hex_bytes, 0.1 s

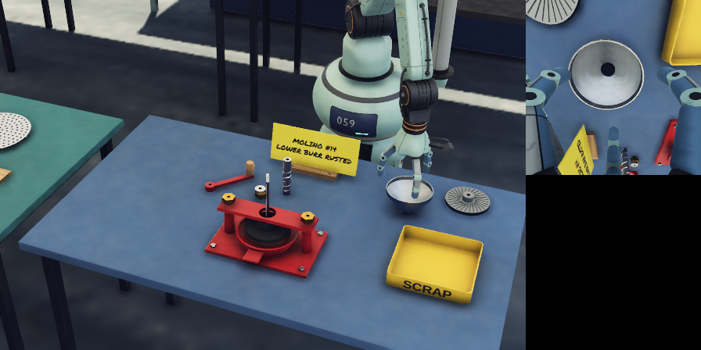R 378 1152 1651, 0 100 1, -80 0 -60, 121, tips 0 -68 147, 60 35 147, -60 35 147. Base. Camera 2047, 0 57 82, 100 0 0

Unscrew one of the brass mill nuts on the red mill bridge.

7F78C87C680280088D3CC8008168017CD7DF8068337DF806800800800
